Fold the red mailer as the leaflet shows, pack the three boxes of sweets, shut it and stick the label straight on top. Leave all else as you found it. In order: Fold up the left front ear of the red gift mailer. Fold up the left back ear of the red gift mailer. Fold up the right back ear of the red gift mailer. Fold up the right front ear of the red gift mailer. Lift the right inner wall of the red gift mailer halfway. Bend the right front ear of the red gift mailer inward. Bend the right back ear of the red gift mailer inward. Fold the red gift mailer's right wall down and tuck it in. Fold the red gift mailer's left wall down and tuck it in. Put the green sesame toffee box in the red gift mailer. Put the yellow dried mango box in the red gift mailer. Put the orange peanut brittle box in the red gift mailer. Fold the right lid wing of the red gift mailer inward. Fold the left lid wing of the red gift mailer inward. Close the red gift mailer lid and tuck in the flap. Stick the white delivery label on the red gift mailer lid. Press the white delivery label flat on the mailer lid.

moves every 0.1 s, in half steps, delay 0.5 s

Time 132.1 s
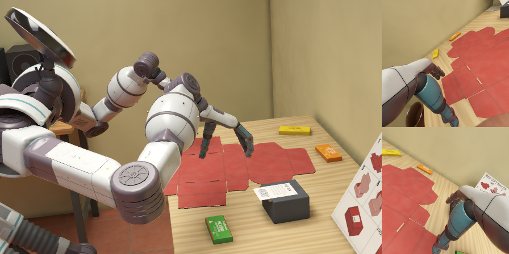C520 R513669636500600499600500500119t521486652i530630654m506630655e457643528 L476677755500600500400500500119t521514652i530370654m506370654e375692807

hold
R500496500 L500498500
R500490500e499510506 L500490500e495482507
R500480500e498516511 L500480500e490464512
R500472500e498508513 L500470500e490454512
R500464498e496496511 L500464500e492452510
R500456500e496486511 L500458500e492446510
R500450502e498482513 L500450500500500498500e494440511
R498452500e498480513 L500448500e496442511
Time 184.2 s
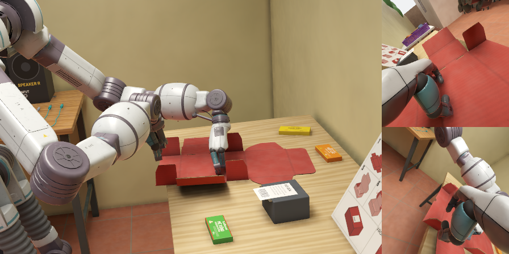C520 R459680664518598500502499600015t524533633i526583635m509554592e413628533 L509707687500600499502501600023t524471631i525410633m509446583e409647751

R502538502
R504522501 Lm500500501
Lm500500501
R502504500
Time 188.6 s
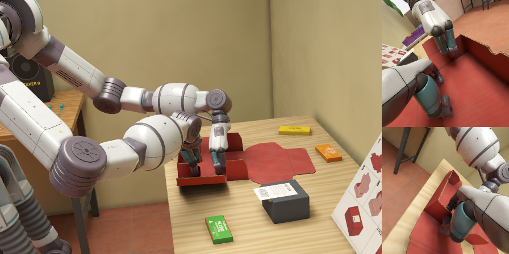C520 R488698663518598500502499600000t525546632i529565634m509555579e421630545 L509707687500600499502501600023t524471631i525411633m509446588e409648751

R524424484t499491501i498512501m500499507 L445498570m500500503
R553450487t499489501i497513501m500500507 L431486581t501503501i500500502m500500504
R579476497t500491502i497510501m500500508 L430476565t500502500
R591494499t500496500m500500507e537478540 L430482508t500501500m500500502
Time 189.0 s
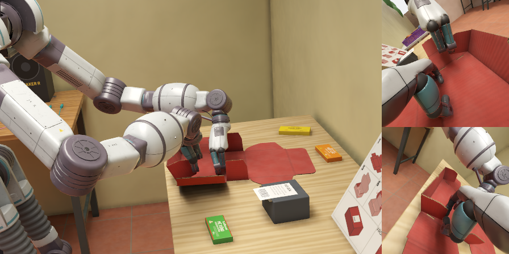C520 R489692663518598500502499600000t525545632i530566634m509555579e421629544 L509707687500600499502501600023t524471631i525411633m509446588e409648751

R593500498i499503500m500499506 L431498453
R593498496500502500500 L437516428
R587500499 L446528434
R575514509 L467536461500500502500
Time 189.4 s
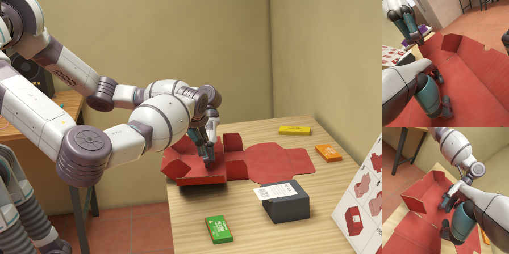C520 R497677661518598500502499600012t524535633i527579635m509555586e426622542 L498704700501600499502501600025t524473633i525410635m509446592e400649762

R556530519 L486538490
R529530515 L496528503
R509516507
R502508500
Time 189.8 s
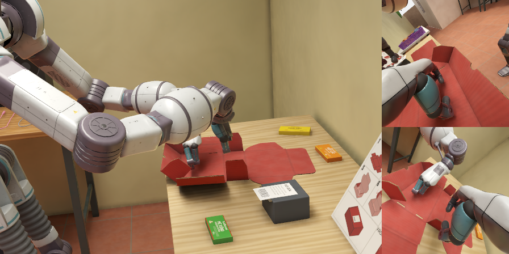C520 R518676660517599500503499600016t524533633i526584635m509554592e434618551 L484704691500600500503500600026t524474633i525410635m509446593e390651767

Li499499502
L497526505t500498501i500501502m500500498
Li500502501m500501496
Lt500497500
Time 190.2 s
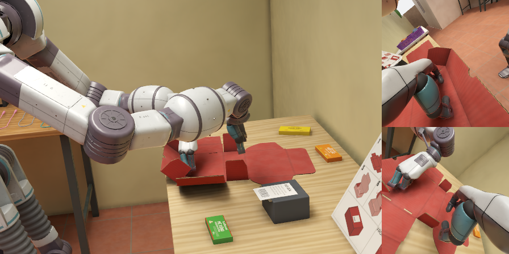C520 R528679663517599500503499600016t524533633i526584635m509554593e439618562 L482707687500600499502501600025t524473632i525410633m509446593e388653765

Lm500500496
Lm500500496
hold
R502504502 Li500501502m500500496
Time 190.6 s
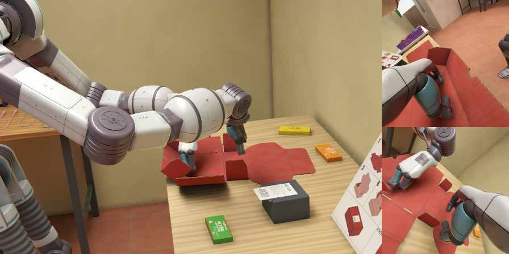C520 R528680662518598500503499600016t524533633i526584635m509554593e438619562 L482707687500600499502501600025t524473632i525410633m509446592e388653765

R504526501
R504550501 Lt501500501m500499498
R504560501
R504556501e496514515
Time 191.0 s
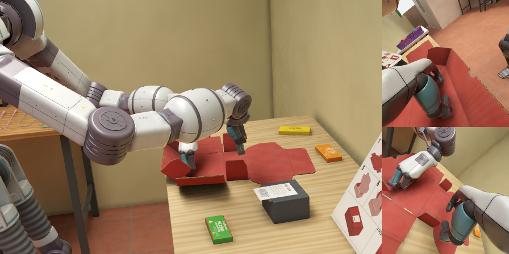C520 R528680662518598500503499600016t524533633i526584635m509554593e438619562 L482707687500600500502500600023t524472631i525411632m509446587e388654765

R502544502 Li500500502m500500501
R500532500 Lt500501502m500500502
R500518500
Lm500500502
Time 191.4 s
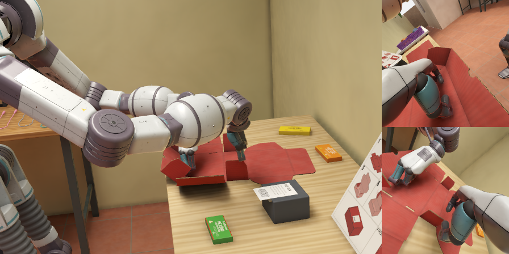C520 R528687662517598500503499600016t524533633i526584635m509554593e438621564 L482707687500600499502501600022t524471631i525411632m509446583e388654765

hold
Rt500502500i500499500
Rt500505500i500495500 Lm500500501
hold
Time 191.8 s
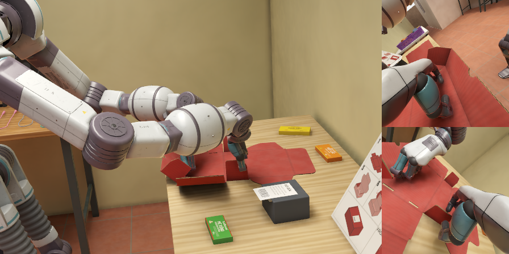C520 R528695662518598500503499600016t524533633i526584635m509554593e437624566 L482707687500600499502501600022t524471631i525411632m509446585e388653764

Ri500495500 Lm500500501
Ri501495500
Rt500501500i501495500 Lm500500501
Rt500502500i501495500 Lt500502502
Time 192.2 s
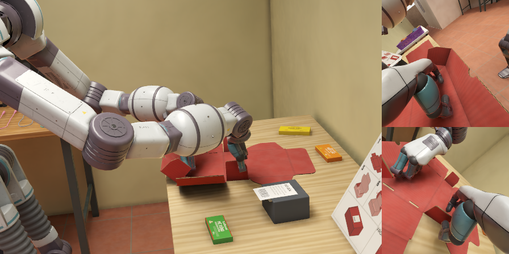C520 R528695662518598500503499600015t524534633i526583635m509554593e436624566 L482707687500600500502500600022t524471631i525411632m509446586e388653764

Rt500503500i500495500
Rt500504500i500495500
Rt500504500i500495500
Rt500504500i501495500
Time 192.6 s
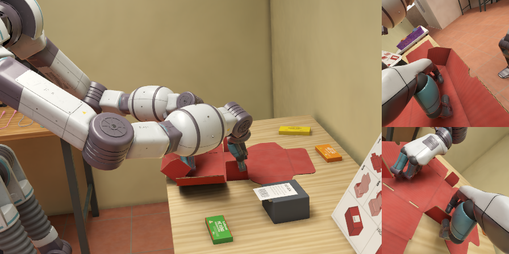C520 R528695662518598500503499600007t524538633i527576635m509554593e436624566 L482707687500600500502500600022t524471631i525411632m509446587e388653764

Rt500504500i501495500
Rt500504500
Rt500502498i500498498
Rt501507496i501495496m500500497
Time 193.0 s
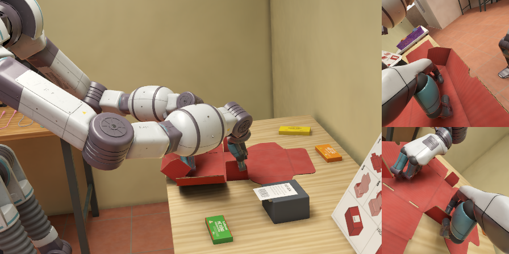C520 R528695662518598500503499600000t524541633i527570635m509554593e436624566 L482707687500600500502500600023t524471631i525411632m509446588e388653764

Rt502512493i502490493m500499496
R498500500t502513493
R482490501t501510496i501491496m500500496
R465480500m500500496
R455482500t501510495i502489494m500500496
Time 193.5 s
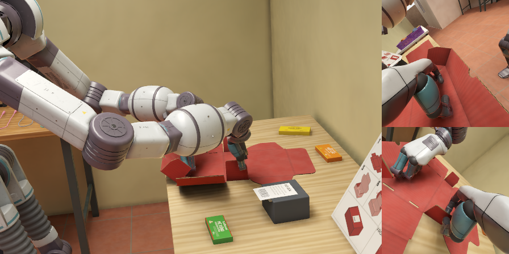C520 R528695662518598500503499600000t524545633i528565635m509554593e436624566 L482707687500600500502500600023t524471631i525411632m509446588e388653764

R453488500t502511494i503488492m500500496
R452494502t502512493i503487491m500500496
R450502503t502513493i502486491m500500496
R449508501m500501497
